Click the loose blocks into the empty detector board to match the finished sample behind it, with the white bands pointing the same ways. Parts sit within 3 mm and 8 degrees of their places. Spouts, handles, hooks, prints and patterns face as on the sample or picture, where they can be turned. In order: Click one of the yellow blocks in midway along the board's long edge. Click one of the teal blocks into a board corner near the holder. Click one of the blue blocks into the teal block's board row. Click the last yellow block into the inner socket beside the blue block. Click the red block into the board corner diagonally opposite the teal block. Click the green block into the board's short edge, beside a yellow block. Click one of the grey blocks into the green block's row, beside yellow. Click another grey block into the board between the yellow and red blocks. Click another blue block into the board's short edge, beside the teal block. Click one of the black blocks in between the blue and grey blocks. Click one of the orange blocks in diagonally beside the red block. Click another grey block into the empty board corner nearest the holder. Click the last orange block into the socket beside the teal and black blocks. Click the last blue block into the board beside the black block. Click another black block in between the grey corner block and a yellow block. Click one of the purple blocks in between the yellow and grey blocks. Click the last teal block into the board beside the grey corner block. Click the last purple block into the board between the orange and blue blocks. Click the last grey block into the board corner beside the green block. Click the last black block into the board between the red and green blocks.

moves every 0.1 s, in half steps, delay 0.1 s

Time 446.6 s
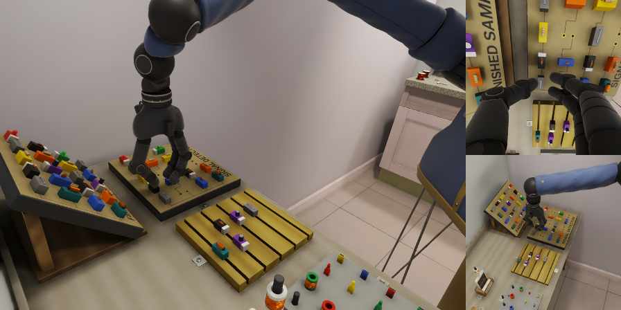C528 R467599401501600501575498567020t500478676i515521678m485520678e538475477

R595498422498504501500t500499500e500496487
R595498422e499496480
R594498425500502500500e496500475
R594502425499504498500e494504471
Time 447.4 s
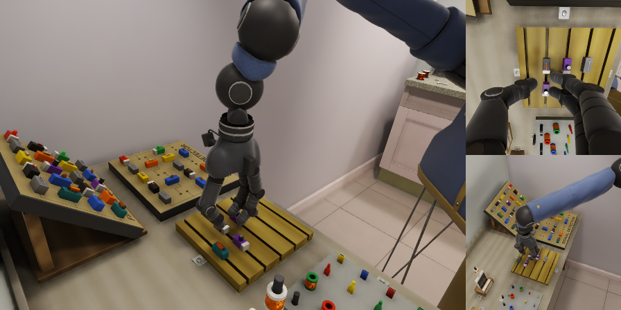C528 R506600370500600500578500563022t500477676i515521678m485521678e538474468

R516504487
R504500495
hold
R502498499
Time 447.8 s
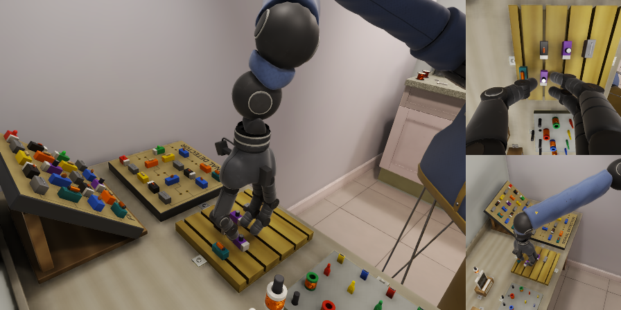C528 R511601366499600500578500563022t500477676i515521678m485521678e538475465

hold
R502502499
R502508499
R502518499500502500500
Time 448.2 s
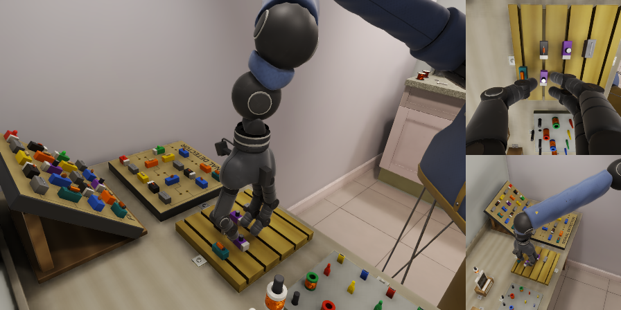C528 R511602366500600500578500563022t500477676i515521678m485521678e538475465

R502524499
R502524499
R504518498
R504512498
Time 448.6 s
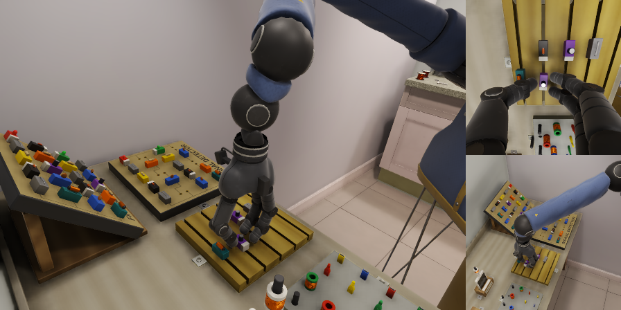C528 R511607366500600500579500562022t500477676i515521678m485521678e536478465

hold
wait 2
Rt500504500i500495500m500496500
R501498497
Rt500504500i500495500m500496500
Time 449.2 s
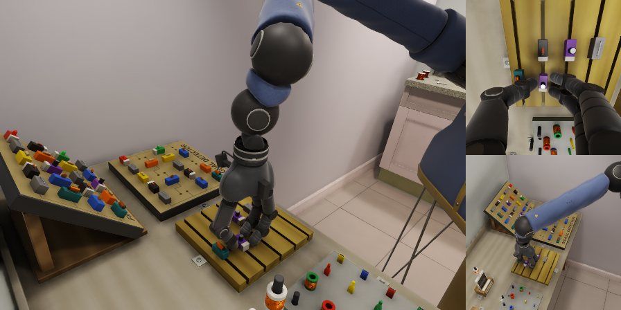C528 R511608366500600500579500562020t500478676i515520678m485521678e536479465

Rt500504500i500495500m500496500
Rt500499500i500499500m500496500
Rt500507497i500494497m500495498
Rt500523489i500482492m500484493
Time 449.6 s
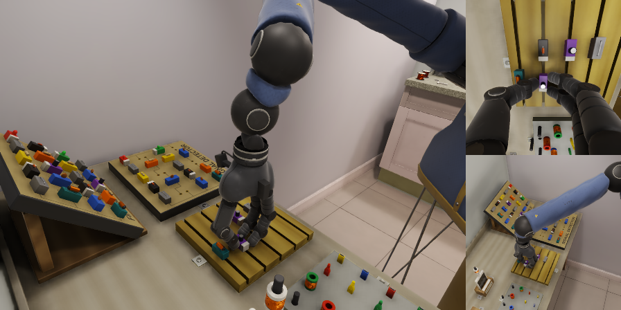C528 R511608366500600500579500562014t500481677i515516679m485517678e536479465

Rt500536479i500472486m500474487
R502492499t500539477i500470485m500471485
R502480499t500537477i500469484m500470485
R502466499
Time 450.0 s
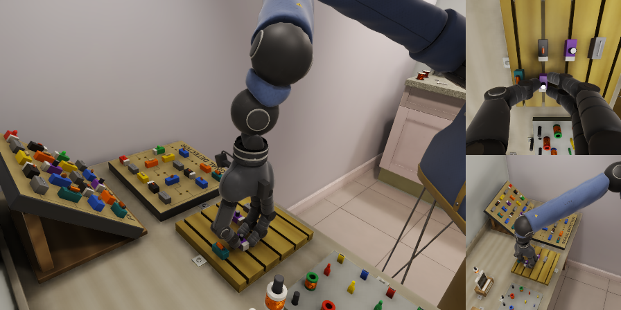C528 R511608366500600500579500562009t500484675i515515677m485516677e536479465

R502454499t500536478e512474505
R496450505500504500500e514472509
R484454517500510500500e511480521
R468468539499524498500e505494536
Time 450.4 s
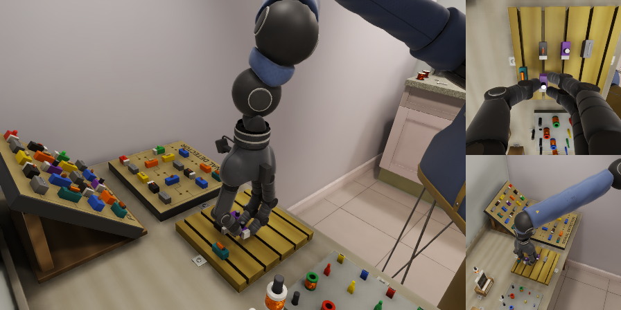C528 R511599367499600500579501561009t500484675i515515677m485516677e538473466

R447484563499540498500
R435496578500552500500
R430498583500558500500
R428496584502562499500
